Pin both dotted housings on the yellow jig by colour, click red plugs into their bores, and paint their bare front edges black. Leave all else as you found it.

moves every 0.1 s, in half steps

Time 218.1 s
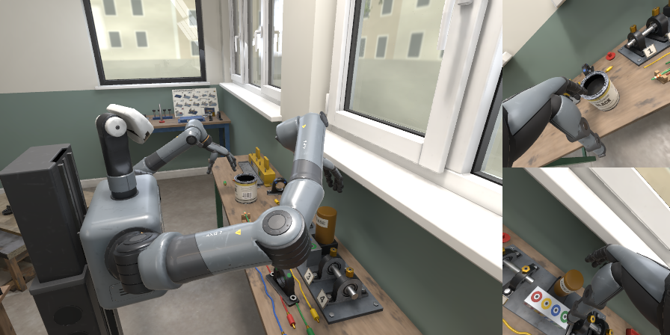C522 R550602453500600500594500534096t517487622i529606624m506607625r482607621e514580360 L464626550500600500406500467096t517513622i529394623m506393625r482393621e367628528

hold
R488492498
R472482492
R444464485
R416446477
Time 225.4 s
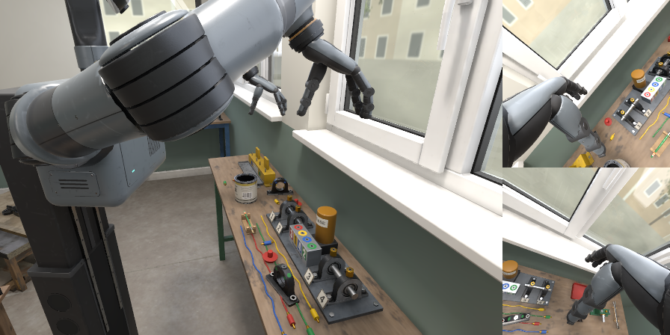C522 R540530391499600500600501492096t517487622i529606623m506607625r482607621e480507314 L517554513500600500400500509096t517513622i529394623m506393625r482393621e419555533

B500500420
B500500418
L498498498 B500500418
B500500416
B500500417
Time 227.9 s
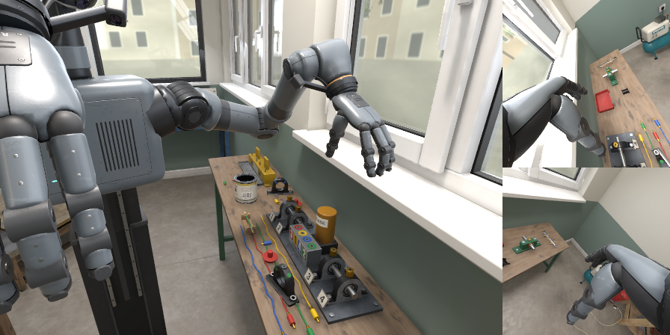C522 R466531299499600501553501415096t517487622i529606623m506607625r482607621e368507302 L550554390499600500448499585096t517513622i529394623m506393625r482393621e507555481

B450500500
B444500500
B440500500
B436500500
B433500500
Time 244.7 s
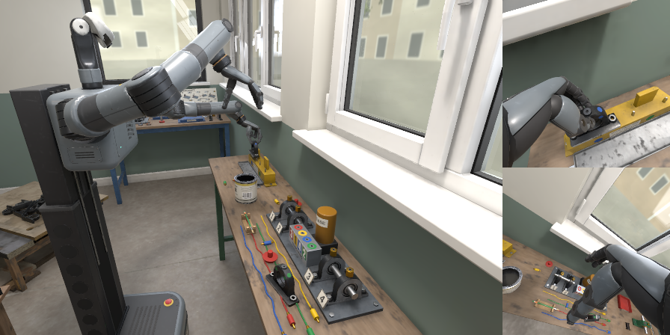C522 R491545500499600500599501510096t517487622i529606623m506607625r482607621e446521412 L502624650509593463403498474017t516470623i525437625m506437624r486457557e402568612

L498504498
L498504498
L498504500
L498504498
L498504498
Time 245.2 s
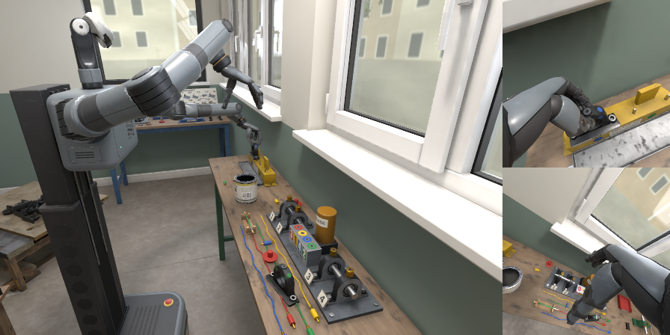C522 R491545500499600500599501510096t517487622i529606623m506607625r482607621e446521412 L502628650509593463403499474017t516470623i525437625m506437624r486457557e403569611

L498504498
L498502498
L498502498
L498504500
L496508500
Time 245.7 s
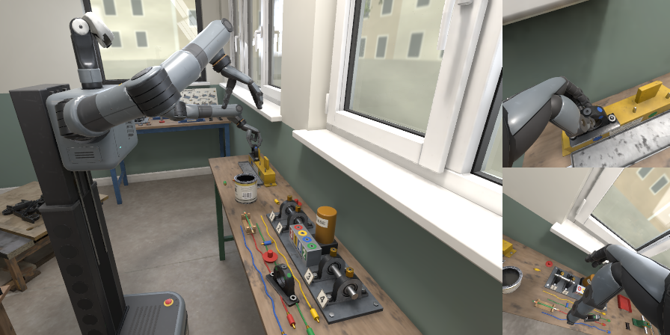C522 R490545499499600500599501510096t517487622i529606623m506607625r482607621e446521412 L503630650509593463403499474017t516470623i525437625m506437624r486457557e405570610

L496510500
hold
hold
L496512498t505475491i499514495m500511496
L498510498t501494499i500503499m500503499
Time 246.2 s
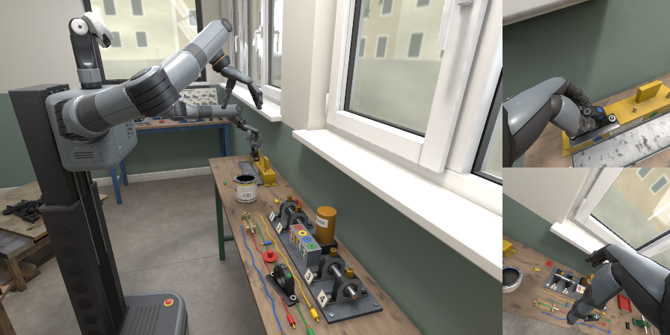C522 R490545499500600500599501510096t517487622i529606623m506607625r482607621e446521412 L503630650510593464403500474017t516471624i525437625m506437623r486457557e405570610

Lt500501500i500499500m500499500
Lt500501500i500498500m500498500
Lt501501499i500497500m500497501
L496506500t501501499i500497500m500496501
L496492500t501506500i501493500m500491502r500501502
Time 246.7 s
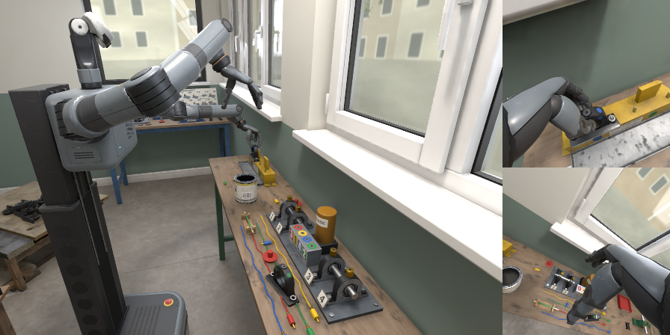C522 R490545499499600500599501510096t517487622i529606623m506607625r482607621e446521412 L502630650509593463403499474024t516474623i525434625m506434623r486457557e405570609

L498476500t500508500i501491500m500485502r500501505
L500460500r500501505
L498454498t500503500m500496500r500501505
L498466498i500499500m500502500r500501505
L498480500m500504500r500501504
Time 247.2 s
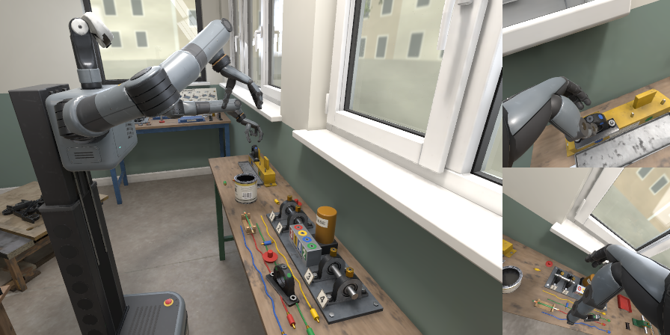C522 R490545499500600500599501510096t517487622i529606623m506607625r482607621e446521413 L502621650509593463404499474040t516481623i526426625m506424624r487459564e401567612

L500492500r500501503
hold
hold
hold
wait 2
L502500500
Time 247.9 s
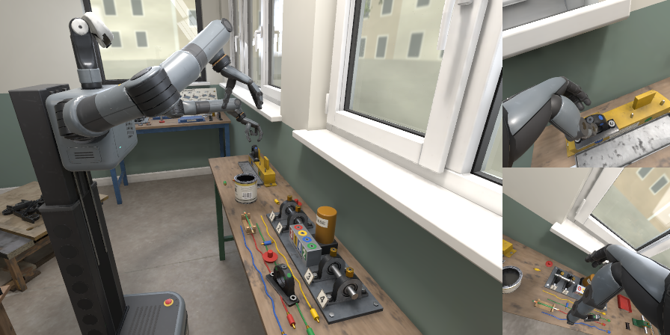C522 R490545499499600500599501510096t517487622i529606623m506607625r482607621e446521412 L502620650509593463404499474039t517481624i526426625m506426625r487460566e401567613

L502502502
hold
hold
hold
L494484494
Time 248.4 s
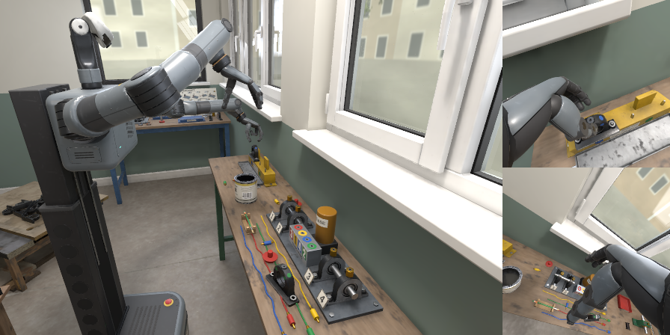C522 R490545499499600500599501510096t517487622i529606623m506607625r482607621e446521412 L502620650509593463403499474039t517481624i526426625m506426625r487460566e402567612

L486468486e458486524
L466460468
L445462445
L425472425
L413484411
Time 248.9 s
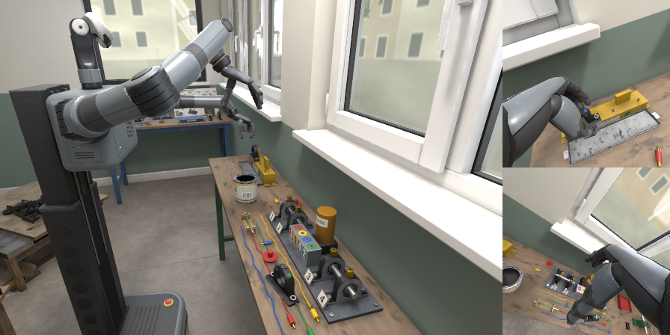C522 R490545499499600500599501510096t517487622i529606623m506607625r482607621e446522413 L488612636509593464404499473039t517481624i526426625m506426625r487460566e378559621

L415502409500502500500e406406515
L423516413e436382499
L437528425e476382488
L449536437e508394480
L466530460
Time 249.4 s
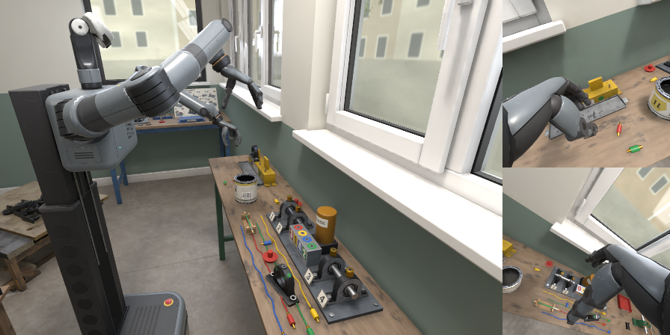C522 R490545499499600500599501510096t517487622i529606623m506607625r482607621e446522413 L470618616509593464403499474039t517481624i526426625m506426625r487460566e365529620

L478522478
L488514490
hold
L500500498
hold
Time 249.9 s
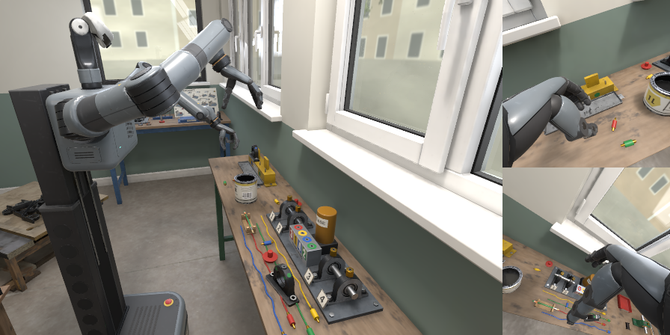C522 R490545499499600500599501510096t517487622i529606623m506607625r482607621e446522412 L468620614509593463403499474039t517481624i526426625m506426625r487460566e367525619

L500500498
hold
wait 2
B500500498
B500500490
B500500476
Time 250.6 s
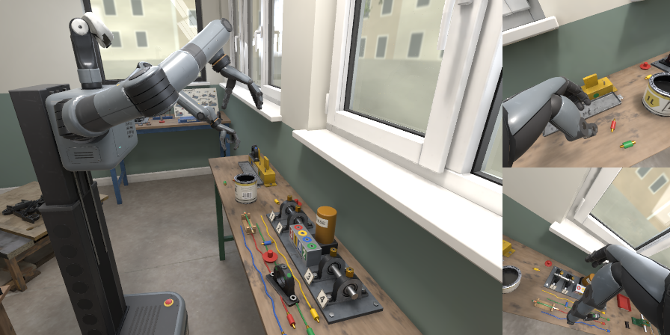C522 R490545497499600499600501509096t517487622i529606623m506607625r482607621e445522412 L470621612508593463403499476039t517481624i526426625m506426625r487460566e368525619

R500500496 L502498498 B500500460
B500500447
L502498494 B500500438
R500500494 B500500432
L500500498 B500500429
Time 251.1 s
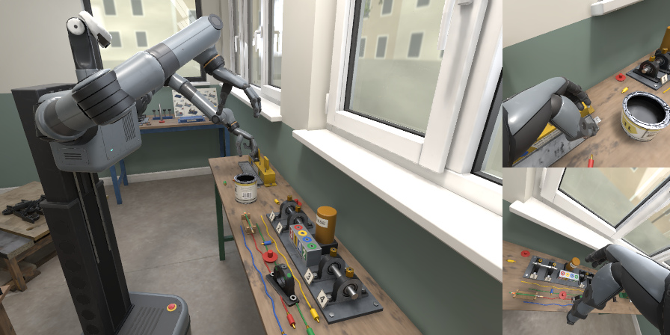C522 R488545466499600500599501487096t517487622i529606623m506607625r482607621e427522395 L494620583500593462400499497039t517481624i526426625m506426625r487460566e393526614

B500500427
B500500429
B500500432
B500500440
B500500450
